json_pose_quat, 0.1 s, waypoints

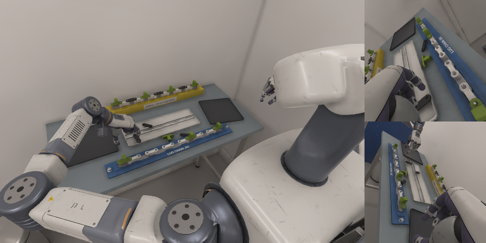R 419 -410 201, 13 22 -97, 48 84 26, 15, tips 15 26 124, 15 67 125, 6 44 74, -10 40 66, -21 39 59. L 568 188 77, 1 -7 -100, 0 100 -7, 48, tips 15 -3 124, 15 -87 123, 6 -44 74, -10 -40 66, -22 -39 59. Base. Camera -21 321 712, 62 -41 -67, -49 -87 8
{"right": {"position": [0.419, -0.410, 0.201], "rotation": [0.033, 0.257, 0.958, 0.126], "gripper": 0.015, "thumb": [0.015, 0.026, 0.124], "index": [0.015, 0.067, 0.125], "middle": [0.006, 0.044, 0.074], "ring": [-0.010, 0.040, 0.066], "little": [-0.021, 0.039, 0.059]}, "left": {"position": [0.568, 0.188, 0.077], "rotation": [0.007, -0.001, 0.999, -0.036], "gripper": 0.048, "thumb": [0.015, -0.003, 0.124], "index": [0.015, -0.087, 0.123], "middle": [0.006, -0.044, 0.074], "ring": [-0.010, -0.040, 0.066], "little": [-0.022, -0.039, 0.059]}, "base": [0.000, 0.000, 0.000]}

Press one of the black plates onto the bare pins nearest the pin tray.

{"right": {"position": [0.419, -0.409, 0.201], "gripper": 0.014, "thumb": [0.015, 0.025, 0.124], "middle": [0.006, 0.043, 0.074], "ring": [-0.010, 0.041, 0.065]}, "left": {"position": [0.603, 0.166, 0.063], "rotation": [0.008, -0.008, 0.999, -0.033], "gripper": 0.032, "thumb": [0.016, -0.016, 0.107], "index": [0.016, -0.077, 0.107], "middle": [0.007, -0.043, 0.074], "ring": [-0.010, -0.040, 0.065], "little": [-0.021, -0.040, 0.059]}, "base": [0.000, 0.001, 0.001]}
